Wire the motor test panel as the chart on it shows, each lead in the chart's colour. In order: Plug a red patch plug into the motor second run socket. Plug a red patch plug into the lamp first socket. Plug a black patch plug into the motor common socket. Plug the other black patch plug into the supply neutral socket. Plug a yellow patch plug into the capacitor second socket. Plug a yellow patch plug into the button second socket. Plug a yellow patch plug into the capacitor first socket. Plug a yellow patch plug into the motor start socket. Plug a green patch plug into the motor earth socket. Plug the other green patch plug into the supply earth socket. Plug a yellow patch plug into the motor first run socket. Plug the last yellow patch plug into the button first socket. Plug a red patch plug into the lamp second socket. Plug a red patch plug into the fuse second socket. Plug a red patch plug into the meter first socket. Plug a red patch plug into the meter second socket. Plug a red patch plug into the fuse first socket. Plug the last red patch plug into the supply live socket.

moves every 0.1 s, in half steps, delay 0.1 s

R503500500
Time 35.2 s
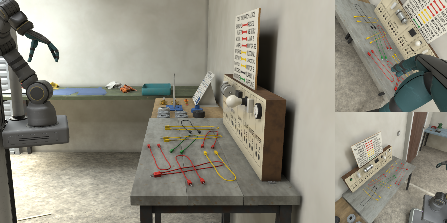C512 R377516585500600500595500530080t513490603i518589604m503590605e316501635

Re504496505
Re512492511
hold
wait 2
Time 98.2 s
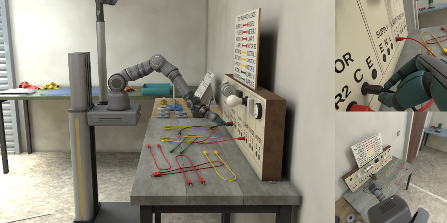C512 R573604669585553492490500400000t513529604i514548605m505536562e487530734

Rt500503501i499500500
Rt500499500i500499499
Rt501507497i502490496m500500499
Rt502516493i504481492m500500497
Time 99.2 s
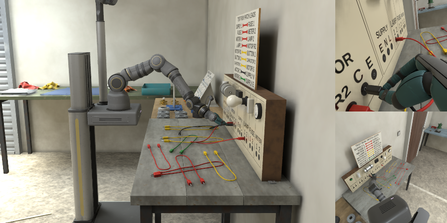C512 R573604668585553492490500400000t513531604i514544605m505537556e487530734

hold
Rt502522490m500500498
R502500501
R504502501
R509504502i504478488m500501498
R513504502
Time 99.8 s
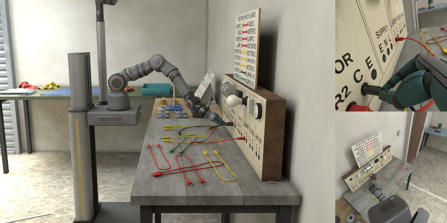C512 R573604668585553492490500400000t513531604i514544605m505537554e487531734

R518504503
R521504506
R523504510
R526504512500498500500
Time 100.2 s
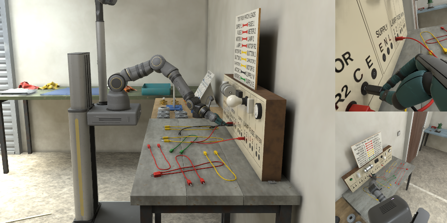C512 R573604668584553491490500401000t512531604i514544605m505538553e487532735

R529504512
R529504512
R529504512
hold
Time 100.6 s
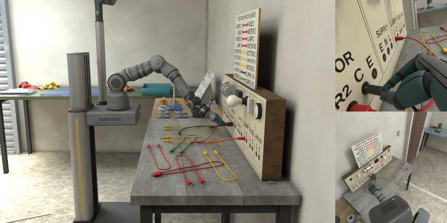C512 R573604669584553491489500401000t511532604i514544605m505538553e488532735

R529504512
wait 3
R530504510
R531502508
R531502506
R531502506
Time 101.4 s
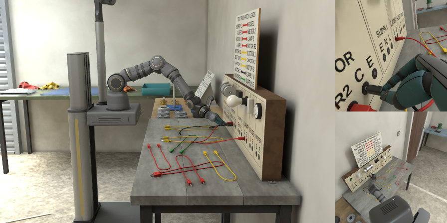C512 R573604669584553491489500401000t511532603i514544605m505538553e488533736

R531504506
R530508507
R530506510
R529502514
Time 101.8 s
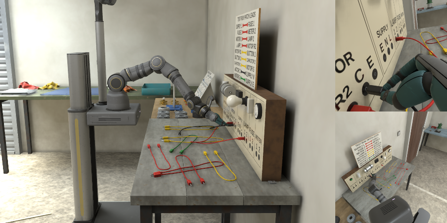C512 R574604668584553491489500401000t511532603i514544605m505538553e488533735

R530498517
R528496519
R524498515
R524500511
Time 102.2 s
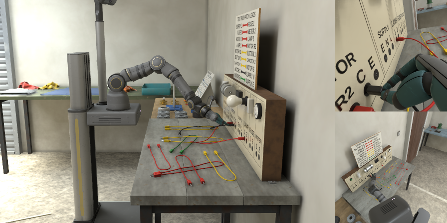C512 R574604668584553491489500401000t511533603i514545605m505538553e488533736

hold
hold
R523502510
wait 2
R511502506t504517493i504480490m500500501
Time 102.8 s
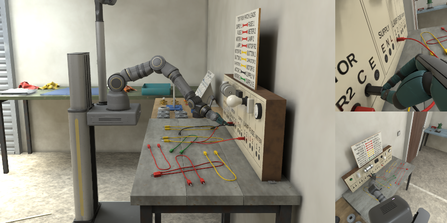C512 R574603668584553491489500401000t511533603i514545605m505538553e488533736

R502500501t503502498i501496497m500500502
R499500502t502484501i499515500m500499505
Rt502478501i499521500m500499508
R498500499t501477501i499523500
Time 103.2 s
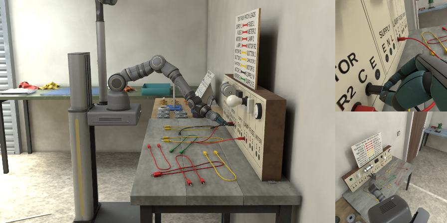C512 R575604669584553492491500400012t513522604i513557605m505537558e487531735

R492498497t500488501i500512500m500500504
R476486502500502500500i500503500m500500502
R454474508500508500500t499494500
R423462520500528500500t499494500
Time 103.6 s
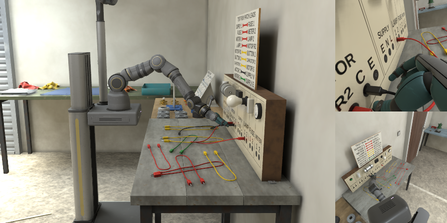C512 R573603668584553492490500400027t513512605i513569605m505537562e487531734

R400456530500550500500t500498500
R389462544500568500500t500501500
R388474556500582500500
R395490564500588500500t500502500
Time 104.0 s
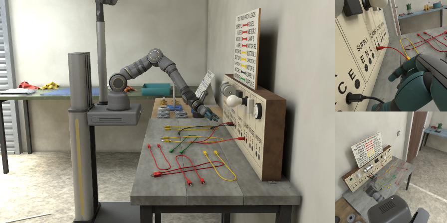C512 R558596673580552469463500407030t513510604i513568605m505537562e482522747

R402506567502592501500
R412514571502592504500
R418518573505592504500
R421520576505592504500
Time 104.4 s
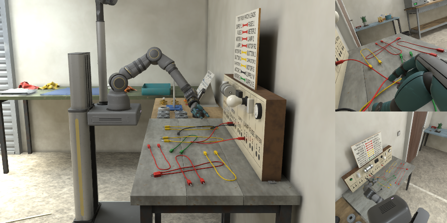C512 R545596681562551440430500428029t513511604i513568605m505537562e481521751

R420522577503592502500
R417526578503592502500
R414532578502592501500
R409548574502586501500
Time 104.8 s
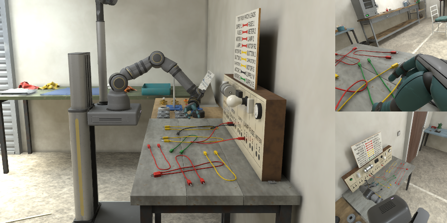C512 R530600692524553418404501472029t513511605i513568605m505537562e485528751

R409564564500576503500e527552478
R424576541500554503500e524546465
R445576516e520540463
R470558500
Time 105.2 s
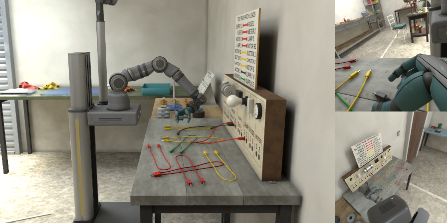C512 R518610700496553415400500504029t513511605i513568605m505537562e489535748

hold
hold
hold
hold
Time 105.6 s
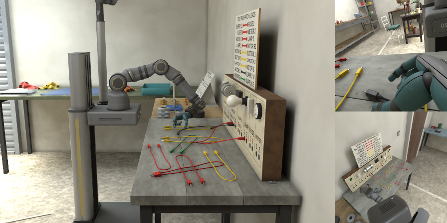C512 R516614700494553415400500507029t513511605i513568605m505537562e490537746

hold
R499480502
R499458504
R501430518
R500414530
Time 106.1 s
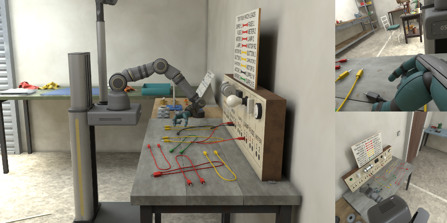C512 R516610700494553415400500507029t513511605i513568605m505537562e488534746

R502422534
R502442531
R502468521500502500500
hold
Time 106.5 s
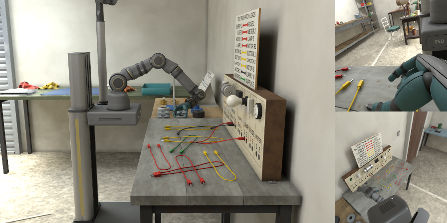C512 R516600705494553415400500507029t513511605i513568605m505537562e485528748

hold
R500498500
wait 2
R500482497
R498474496500502500500
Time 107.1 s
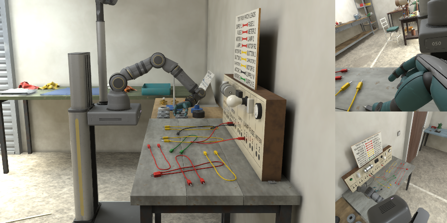C512 R516599706494553415400500507029t513511605i513568605m505537562e485527748

R498496489500508500500
R494536481500512500500
R495574474500516500500
R494592468500516500500
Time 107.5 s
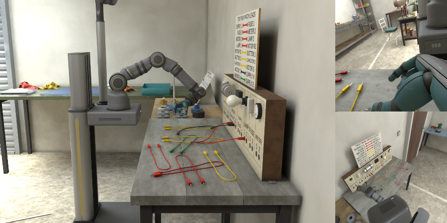C512 R516600704491553416401500511029t513511605i513568605m505537562e486530746

R494586468500512500500
R496572472500508500500
R497546480
R498526489
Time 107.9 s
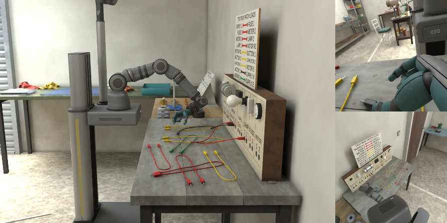C512 R515612700485553416402500517029t513511605i513568605m505537562e490539743

hold
hold
hold
hold
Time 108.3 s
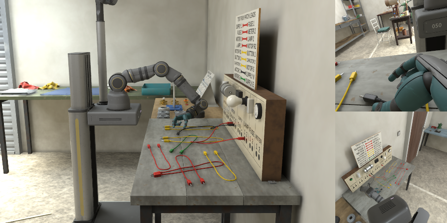C512 R515614699485553416402500518029t513511605i513568605m505537562e491540743

R497500490t500505500i500494500
R494502481t500511500i500489500
R490508470500502500500t500506500i500493500
R489512464t501507499i501494499m500500499
R490520463t500501500i500498500m500500501
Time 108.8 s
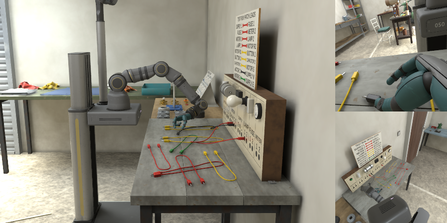C512 R514615696484553417402500518016t513519604i513559605m505537562e491540741

R492526467500502500500t500503500i500497500m500500501e503516472
R495530474t500501500i500499500e503520472
R496530482t501509498i501491498m500500498e503520472
R497524490t500501500i500499500m500500499
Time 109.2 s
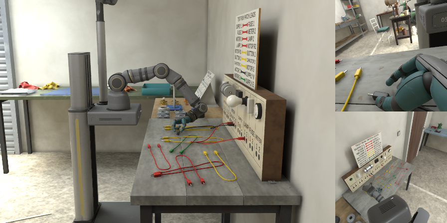C512 R513619692484553417402500519010t513523604i513555605m505536562e491543738

Rt500505499i500495499
Rt500513496i501488496m500500498
Rt502520493i503481493m500500497
Rt499495502i499506502m500500501
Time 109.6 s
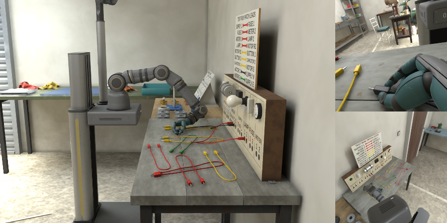C512 R512621691484553417402500519001t513529603i514549603m505536560e492544736

Rt500492502i499508502m500500502
Rt499492502i498509502
Rt499493501i499504500m500500501
Rt499499501i499500500
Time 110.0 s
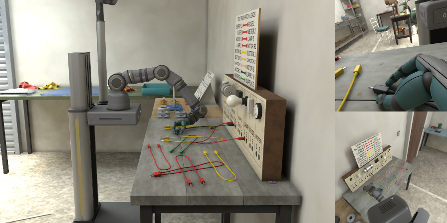C512 R512621691484553417402500519012t513522605i513556605m505536562e492544736

Rt499506500i500495500
hold
Rt499508499i500494500
Rt499506500i500494500
Rt499505500i501494500
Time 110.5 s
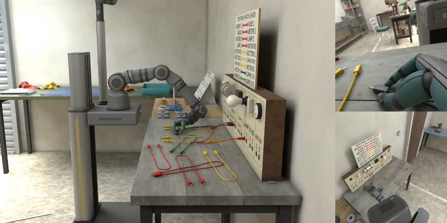C512 R512621691484553417402500519003t513528605i513552606m505536562e492544736

Rt500503499i501496499
Rt501513495i503486494m500500498
Rt502522490i504477489m500500497
hold
